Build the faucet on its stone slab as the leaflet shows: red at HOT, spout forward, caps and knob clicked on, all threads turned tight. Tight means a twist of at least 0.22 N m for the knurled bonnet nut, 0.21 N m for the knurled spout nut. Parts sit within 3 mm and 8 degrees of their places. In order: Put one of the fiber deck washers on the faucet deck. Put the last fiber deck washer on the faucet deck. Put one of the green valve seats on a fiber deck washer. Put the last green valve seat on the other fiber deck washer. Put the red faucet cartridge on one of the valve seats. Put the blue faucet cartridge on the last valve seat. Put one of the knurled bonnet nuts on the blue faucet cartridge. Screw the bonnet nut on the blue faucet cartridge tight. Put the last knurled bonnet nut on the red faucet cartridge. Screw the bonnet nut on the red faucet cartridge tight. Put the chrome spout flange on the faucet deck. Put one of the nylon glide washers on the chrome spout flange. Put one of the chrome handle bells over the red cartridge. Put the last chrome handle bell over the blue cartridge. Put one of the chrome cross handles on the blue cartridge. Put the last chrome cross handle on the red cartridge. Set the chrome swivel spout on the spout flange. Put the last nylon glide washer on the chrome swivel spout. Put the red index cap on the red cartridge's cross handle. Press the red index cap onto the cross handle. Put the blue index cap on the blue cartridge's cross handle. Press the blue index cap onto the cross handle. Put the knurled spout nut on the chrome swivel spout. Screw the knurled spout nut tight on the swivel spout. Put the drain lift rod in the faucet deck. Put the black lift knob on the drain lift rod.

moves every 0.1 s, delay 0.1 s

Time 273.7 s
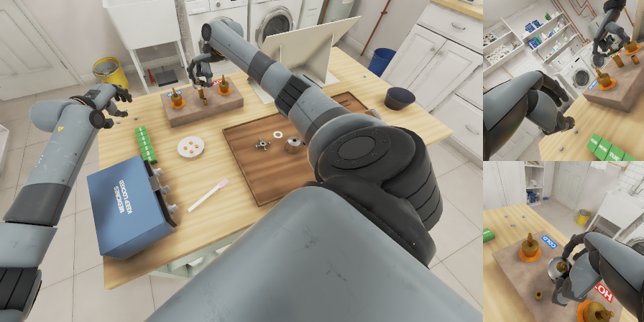C556 R461621421481594471427506568027t517518609i527576610m506545563r486542556e534574342 L405608379505588547491547412031t517477624i526429625m506429624r485429621e409586247 E460557

R500519500
R501518500499500501500
R500518500
R500517500t504515496i499485494
R501511500t501505499i499495498
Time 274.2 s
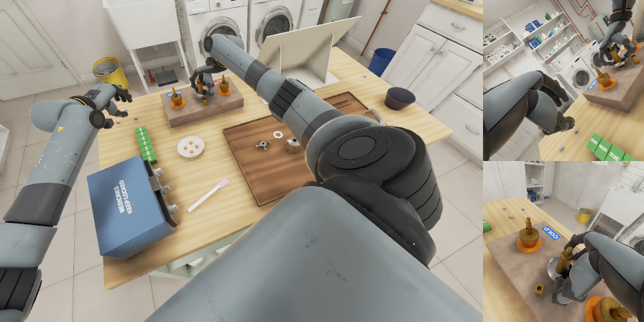C556 R461632421480593470427506568027t517518609i527576610m506545563r486542556e530576341 L405608379505588547491547412031t517477624i526429625m506429624r485429621e409586247 E460557

Rt500499500i500501500
Rt500499500i500502500
Rt500498500i500503500
R500500500t500497500i500503501
Rt500494503i500504503m500499505r500499504
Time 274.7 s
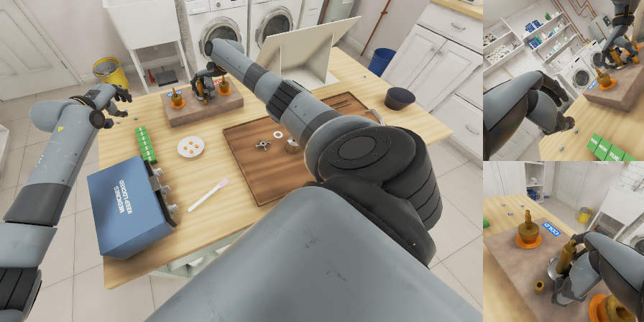C556 R462634421480593470427506568029t517516609i527578610m506545563r486542556e530576341 L405608379505588547491547412031t517477624i526429625m506429624r485429621e409586247 E460557

Ri500503503m500500506r500498506
Rt500497502m500500506r500498508
Rm500500506
R500497500m500499505r500500504
R500484500m500499504
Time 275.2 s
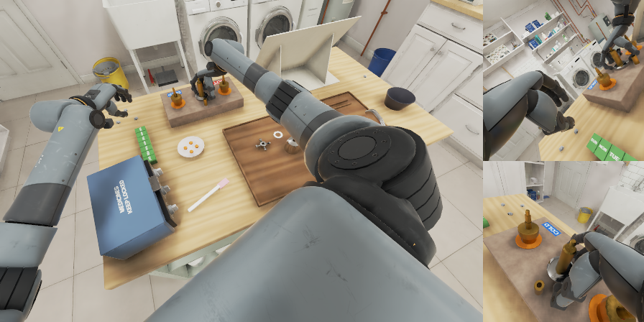C556 R461634421480593470427506568035t517511612i527581613m506544572r487540564e530576341 L405608379505588547491547412031t517477624i526429625m506429624r485429621e409586247 E460557

R500469500r500500502
R501459499m500500501e516490505
R501456499
R501460499
R500468499
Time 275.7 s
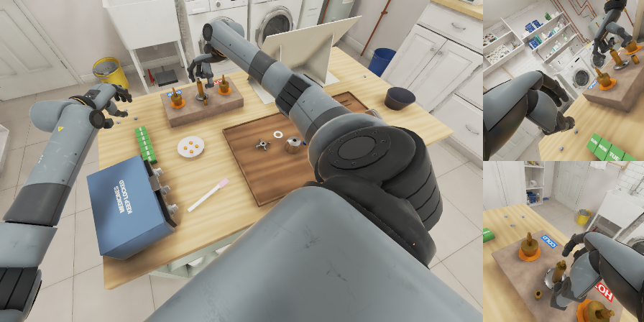C556 R462615421480593471427506568035t517511612i527581613m506544575r487540567e536571344 L405608379505588547491547412031t517477624i526429625m506429624r485429621e409586247 E460557

R499481500
R499493500
hold
hold
hold
hold
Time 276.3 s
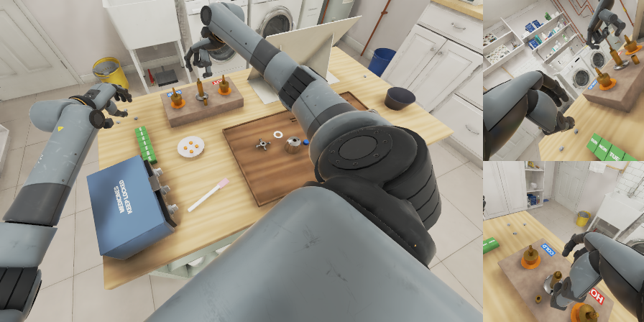C556 R461608421480593470427506568035t517511612i527581613m506544575r487540567e537570344 L405608379505588547491547412031t517477624i526429625m506429624r485429621e409586247 E460557

hold
R500501499
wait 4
R500500500e500496500 L500501500e501497500
Re499492499 Le502493500
Re498490498 Le503489499
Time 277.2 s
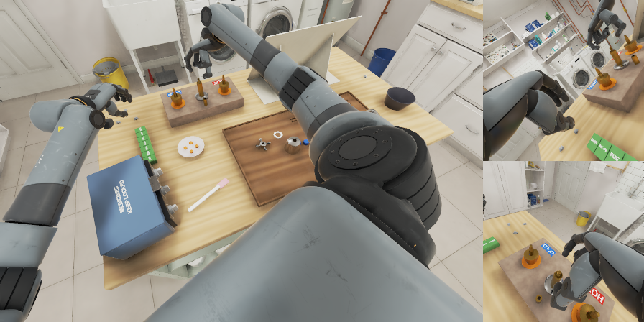C556 R461610421480593470427506568035t517511612i527581613m506544575r487540567e537569344 L405609379505588547491547412031t517477624i526429625m506429624r485429621e410586247 E460557

Re497489498 Le504487499
Re497488498 L500500499e504487500
Re498489498 Le503488500
R500500500e498491499 L500500500e502490500
Re498494499 L500499500e502493500
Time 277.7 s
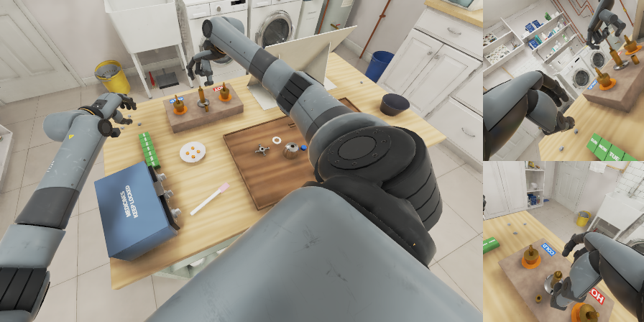C556 R461619421480593470427506568035t517511612i527581613m506544575r487540567e535572343 L405618379505588547491547412031t517477624i526429625m506429624r485429621e411588247 E460557

hold
hold
hold
hold
R509491496501498500500
